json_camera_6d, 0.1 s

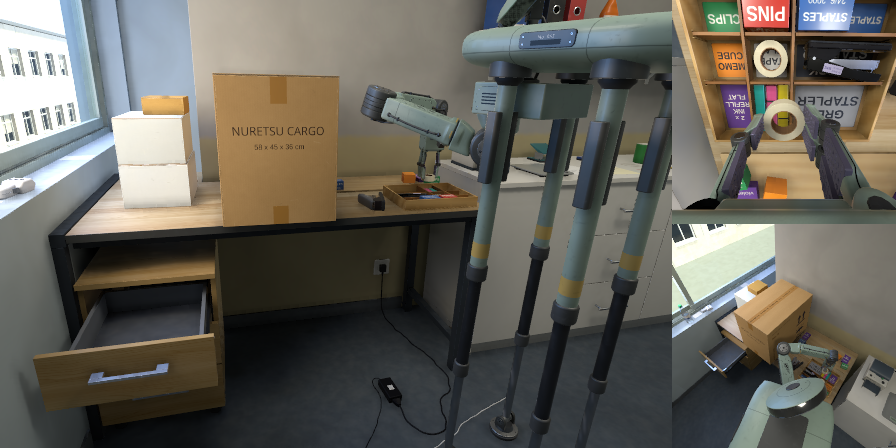R 365 -201 1647, -3 94 34, -97 6 -25, 48. Base. Camera 1194, 2 -94 -33
{"arm": {"position": [0.365, -0.201, 1.647], "rotation": [0.254, 0.337, -0.907, -0.967, 0.055, -0.250], "gripper": 0.048}, "base": [0.000, 0.000, 0.000]}

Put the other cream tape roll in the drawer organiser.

{"arm": {"position": [0.388, -0.183, 1.612], "rotation": [0.246, 0.331, -0.911, -0.969, 0.056, -0.241], "gripper": 0.046}, "base": [0.000, 0.000, 0.000]}
